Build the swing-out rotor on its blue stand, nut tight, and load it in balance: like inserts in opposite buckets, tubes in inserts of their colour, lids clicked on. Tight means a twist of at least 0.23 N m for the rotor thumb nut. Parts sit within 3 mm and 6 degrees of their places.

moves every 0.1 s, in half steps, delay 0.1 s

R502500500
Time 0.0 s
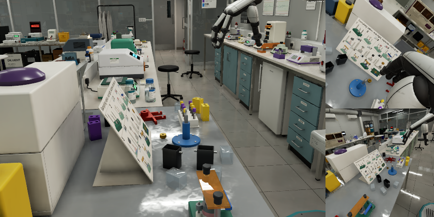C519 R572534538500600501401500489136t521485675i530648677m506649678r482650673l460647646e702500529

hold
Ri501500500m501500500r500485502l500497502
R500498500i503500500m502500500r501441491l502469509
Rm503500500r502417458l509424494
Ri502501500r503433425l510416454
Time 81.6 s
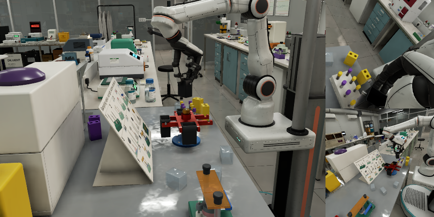C519 R526576566498600501584501554035t522537677i534593678m509593678r486560579l469559572e597501579

R547522423497536497500
R547522425496536499500
R549522423496538499500
R547520425494538499500
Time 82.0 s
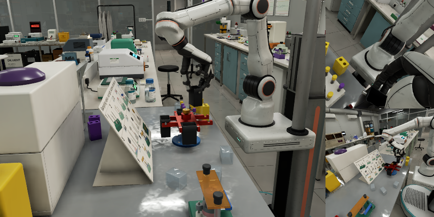C519 R535582549499600502596500529035t522537677i534593678m509593678r486560579l469559572e598501577

R540516438494530499500
R530510454494524499500
R519506472496514499500
R509500490496506499500
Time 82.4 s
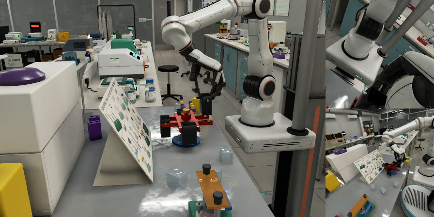C519 R543585537500600502600500508035t522537677i534593678m509593678r486560579l469559572e599501577

hold
R501498502
hold
R501504502
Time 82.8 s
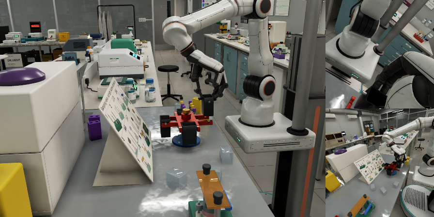C519 R543585536500600501600500507035t522537677i534593678m509593678r486560579l469559572e599501577

R501512502501498502500
R501518502501496502500
R501516502
R500512502
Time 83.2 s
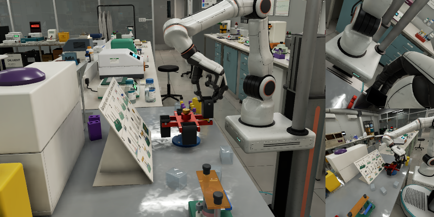C519 R544588536499600501600501508035t522537677i534593678m509593678r486560579l469559572e599501577

R500510502
R502508500
R502506500
Rt499519495i498490497m500492497r499502500
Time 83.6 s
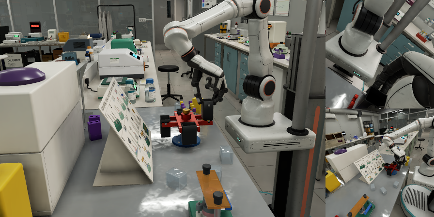C519 R543590536499600501600501508035t523537677i534593678m509593677r486560579l469559572e599501577

hold
hold
R500490500
R500478500502500500500
R502478500506502501500
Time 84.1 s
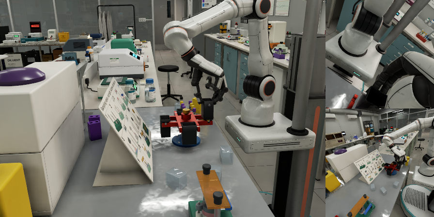C519 R543588536499600501600501508035t521537677i533593678m509593678r485561580l469559572e599501577

R502486499510502500500
R500494498511502498500
R500496498511502498500
hold
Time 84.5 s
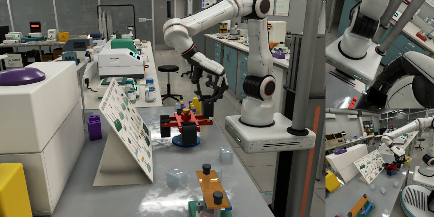C519 R543587536499600508600500507035t521537677i533593678m509593678r485561580l469559572e598501576

hold
hold
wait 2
R499500504
hold
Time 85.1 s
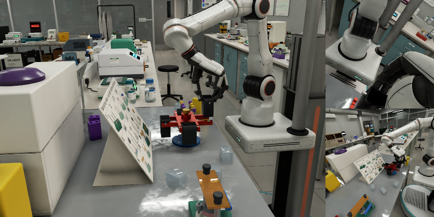C519 R544586536499600510600500507035t521537677i533593678m509593678r485561580l469559572e597501575

hold
R501498502
hold
R501500502
R501506502498500500500
R501512502496500501500
R501514504
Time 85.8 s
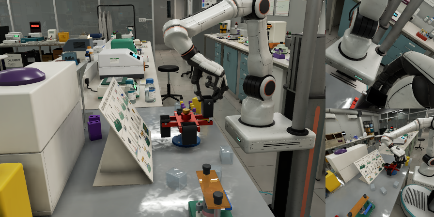C519 R543587536499600509600500507035t521537677i533593678m509593678r485561580l469559572e597501575

R501512504498500501500
R501510502
R502508500
R501504502
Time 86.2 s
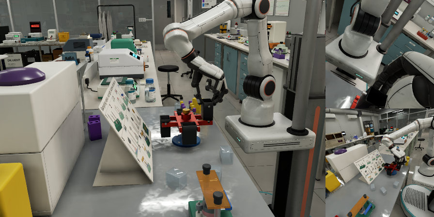C519 R543591536499600508600501507035t521537677i533593678m509593678r485561580l469559572e597501576

hold
R501498502
Rt502519496m500492498
R500502502
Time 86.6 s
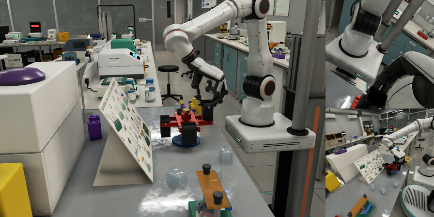C519 R543592536498600508600501507035t521537677i533593678m509593678r485561580l469559572e597501576

R500520502
R501540502
R501554502
R502556500
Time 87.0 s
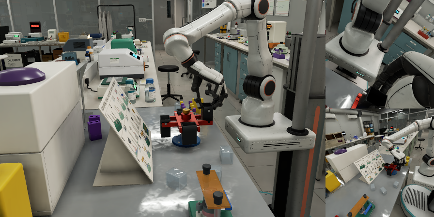C519 R543596536499600508600501507035t521537677i533593678m509593678r485561580l469559572e596502575

R501544502
R501528502
R501510502
hold
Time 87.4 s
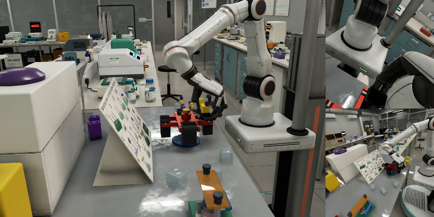C519 R543607536499600508600501507035t522537677i533593678m509593678r485561580l469559572e593503573

hold
Rt501510498i499495499m500496499
Rt500499500i500499500m500499500
Ri500501500m500501500
R500500502t500499500i500502500m500502500
Rt500499500i500502500m500502500
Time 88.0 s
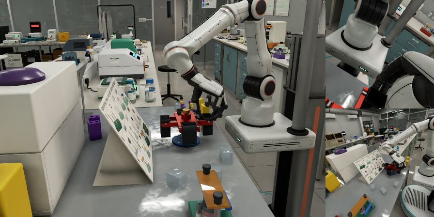C519 R544607536498600507600501507038t521535677i534594678m509595678r485561580l469559572e593502573

Rt500498500i500503500m500503500
Rt500495500i500506500m500506500r500497504l500500503
Rt500497500i500505500r500498504l500498505
Rr500497509l501497508
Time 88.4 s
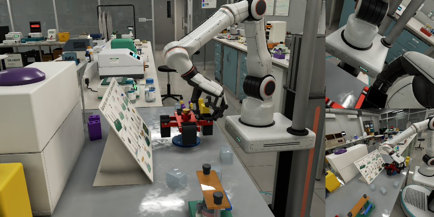C519 R543607536498600507600501507047t521532677i534600678m509600678r485559582l469559574e593503573

R501494502t500503500i500497500m500497500r500499506l501498507
R501476502r500500503l500501504
R501452504r500500503l501500502
R501428515l501500502
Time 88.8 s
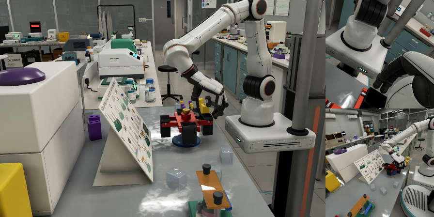C519 R543603536498600507600501507043t521534677i534598678m509598678r485558589l469557582e594502573

R503420532r500500503
R505446563498500500500r500500503l501499502
R509488591499500498500r500499502
R512518604499500498500
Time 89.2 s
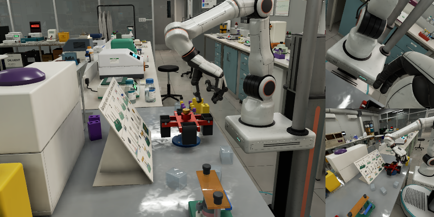C519 R544591546498600505600502507042t521534677i534598678m509598678r486558593l470556584e601501579

R511528608
R511532608500500498500
R510532605500500498500
R510532605500500498500
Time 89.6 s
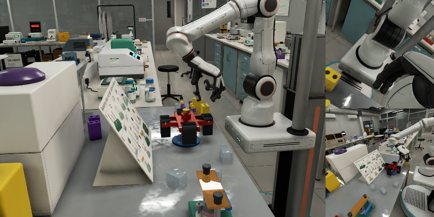C519 R547596568499600502600501507042t521534677i534598678m509598678r486557593l470555585e609500583

R510532605500500500500
R510530603500500500500
R511528597500500498500
R508524576
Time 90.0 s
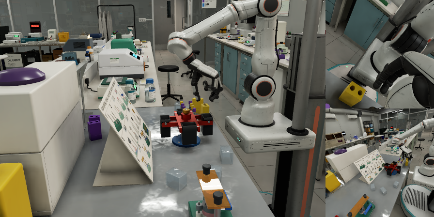C519 R549603590499600499600501507042t521534677i534598678m509598678r486557593l470555585e612500584

R506518553502498499500
R504508528
hold
hold
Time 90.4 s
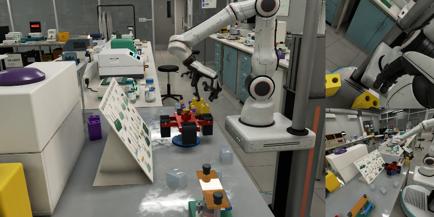C519 R550606599500600499600500507042t521534677i534598678m509598678r486557593l470555585e611500584

hold
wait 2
R500500500
hold
R500500500
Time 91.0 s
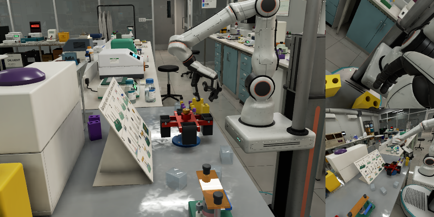C519 R550606599500600500600500507042t521534677i534598678m509598678r486557593l470555585e611500584

R500500500
hold
R500502500
R502514499
R506528499500498500500
R504534499
R502530500
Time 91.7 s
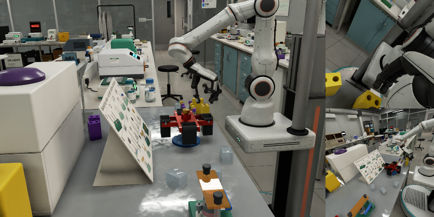C519 R550609599500600500600500508042t521534677i534598678m509598678r486557593l470555585e609500584

hold
R502504500
hold
hold
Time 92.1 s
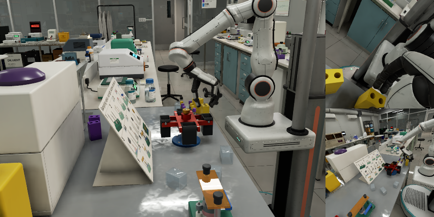C519 R550613599500600500600500508042t521534677i534598678m509598678r486557593l470555585e608500584

R500500502t500505500i500496500m500496500
R500502502t500507500i500494500m500494500
R500504500t500507500i500494500m500494500
R502504500t500506500i500494500m500494500
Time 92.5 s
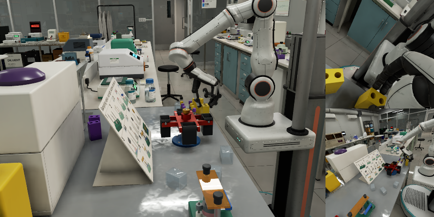C519 R550614599500600500600500508032t522540677i534593678m509593678r486557593l470555585e607500584

Rt500502499i500498499m500498499
Rt500508497i499496498m499496498r500500499l500500498
Rt501515496i499494498m499494497r500500496l501500496
Rt502519495i499491498m499492497r500500496
Rr500500496l501501496
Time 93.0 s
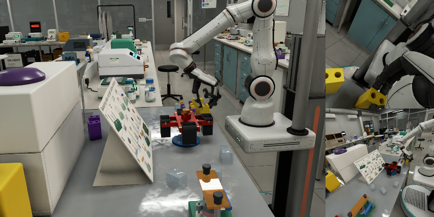C519 R550614599500600500600500508029t521541676i533591678m509591678r486557592l470555583e607500584

R500498500m500492497r500500496l501501496
R500494500r500501496
R499476496t501517495r500501496l500501497
R500456490r500501496l500501497
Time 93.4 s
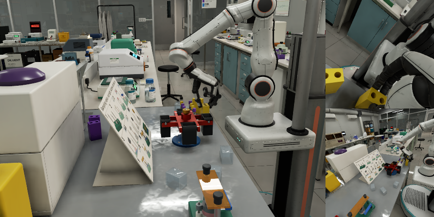C519 R550614599500600500600500508028t522542676i534591678m509591678r486557586l470556578e607500584

R499434477
R496420464r500501497l500501497
R494414455
R493414451r499502498l500501498
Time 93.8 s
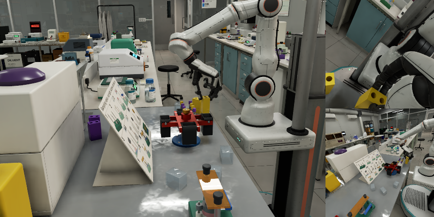C519 R550601594499600500600501508028t521542676i534591678m509591678r486558582l470558574e614500584

R494418447
R494424441
R491436426r500502499l500501499
R490454413
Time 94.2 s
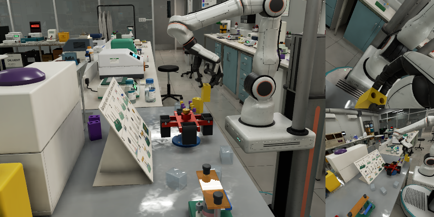C519 R549583583499600500600501508028t521542676i534591678m509591678r485560580l469559573e617500585

R490476405
R489494403498502500500
R489506401
R491514401
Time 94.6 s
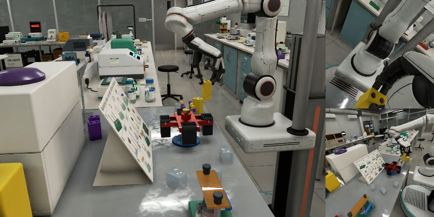C519 R546577563500600501600500508028t521542676i534591678m509591678r486561580l469560572e611500584

R491518407
R492520416
R494518433496502501500
R497514454
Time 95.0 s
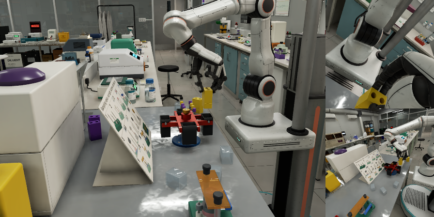C519 R544581541500600502600500507028t521542676i534591678m509591678r486561580l469560572e600501578

R497506477
hold
hold
hold
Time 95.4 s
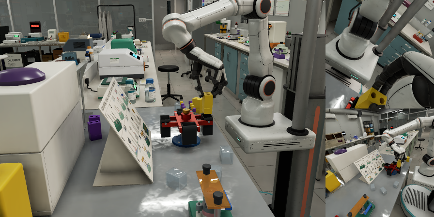C519 R543583536500600501600500507028t521542676i534591678m509591678r486561580l469560572e599501577

R501510504498500500500
R501520504499502498500
R499520504
R500514502
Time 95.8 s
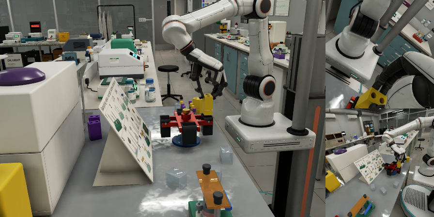C519 R543585536501600500600499506028t521542676i534591678m509591678r486561580l469560572e599501577

R501512502
R501510502
hold
hold
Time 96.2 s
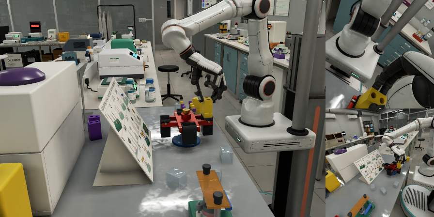C519 R543588537501600500600499506028t521542676i534591678m509591678r486561580l469560572e598501577

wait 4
R501498502
hold
hold
hold
R501518502t502517496i498490497
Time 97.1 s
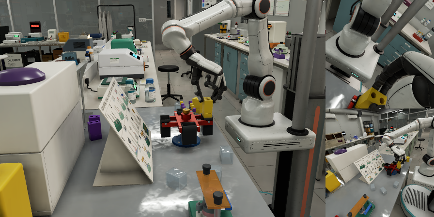C519 R543588537501600500600499506028t521542676i534591678m509591678r486561580l469560572e598501577

R501540502
R500554502
R500552502500500500500
R501540502
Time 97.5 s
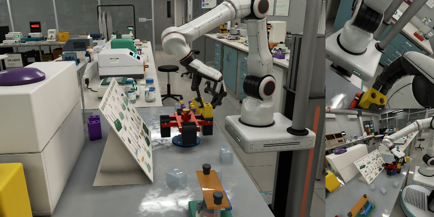C519 R543596537501600500600499506028t521542677i533591678m509591678r486561580l469560572e596502576

R501526502
R501510502
hold
hold
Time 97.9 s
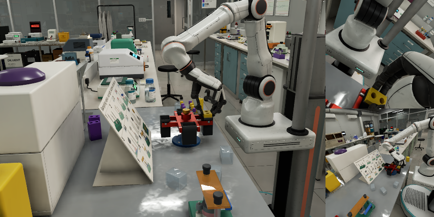C519 R543603537501600500600499506028t521542677i533591678m509591678r486561580l469560572e594502575

hold
Rt502513497i499493498m500494498
Rt501504499i500498499m500498499
Rt500499500i500501500m500501500
Rt500499500i500501500m500501500
Rt500499500i500502500m500502500
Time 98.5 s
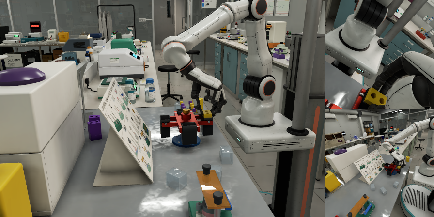C519 R543602537501600500600499506030t521541677i533592678m509592678r486561580l469560572e594502575

Rt500498500i500502500m500502500
Rt500495500i500505500m500505500r500499502l500499502
Rr500500505
Rr500499506l501497507
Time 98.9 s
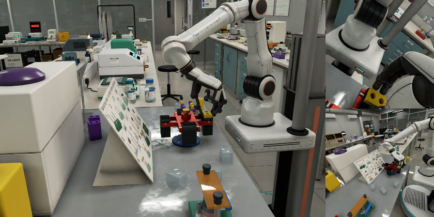C519 R543602537501600500600499506036t521538677i533595678m509595678r486561580l468559572e595502575

R500494502i500501500r500499504l501499504
R501476504t500496500i500505500m500505500r500496506l501498507
R502456511500498500500r500498507l501499506
R502446535500490500500r500499506l501499505
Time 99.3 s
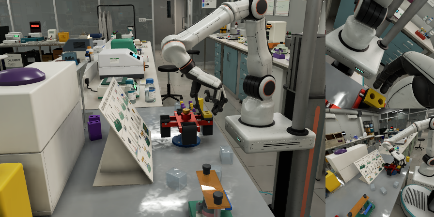C519 R543600537501600500600499506044t521534677i533599678m509599678r486558587l469557579e595502575

R501450564500484500500r500500503
R501474589500480500500l501500501
R500502601502478499500r500500501
R501518605504476499500
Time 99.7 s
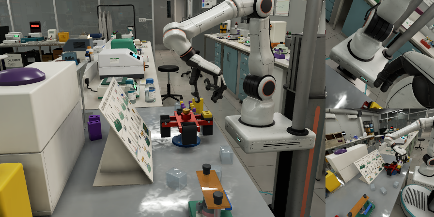C519 R543591549500600498599500516050t521531677i533602678m509603678r486557593l470556584e602500580

R501522605504476499500
R501520605504474501500
R501520607504474501500
R501520605504476501500
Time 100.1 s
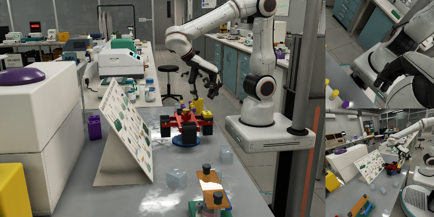C519 R544595571500600498594500534050t521531677i533602678m509603678r486557594l470556584e608500583

R501520605504476499500
R503520608504474499500
R503520608504474501500
R501520605504474501500
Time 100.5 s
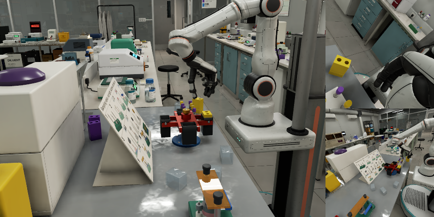C519 R544599594501600498586500551050t521531677i533602678m509603678r486557594l470556584e614500584

R502520603504476501500
R502518601504476501500
R502516595506478501500
R500514576506482501500
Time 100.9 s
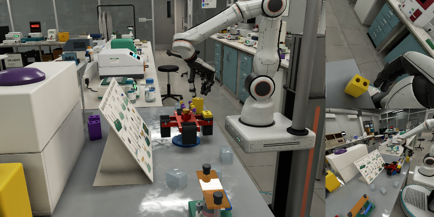C519 R544603616500600498575501566050t521531677i533602678m509603678r486557594l470556584e618500583

R500510551504488501500
R501504529504492501500
hold
hold
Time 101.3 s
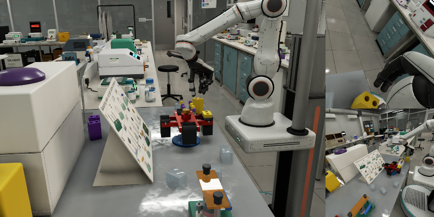C519 R545606628500600498569501573050t521531677i533602678m509603678r486557594l470556584e618500583

hold
hold
hold
R500502500
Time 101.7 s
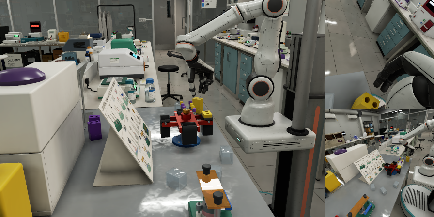C519 R545606628500600500568500573050t521531677i533602678m509603678r486557594l470556584e618500583

hold
hold
hold
R500514500t500506500i500495500m499494500
R500528498
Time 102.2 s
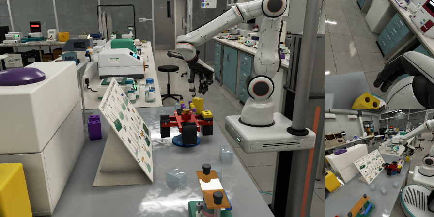C519 R544606628500600500568500573050t521531677i533602678m509602678r486557594l470556584e618500583

R500534498t500505500i500495500m500494500
R502528500t500505500i500495500m500495500
R501520502t500504500i500495500m500495500
R500512500t500505500i500495500m500494500
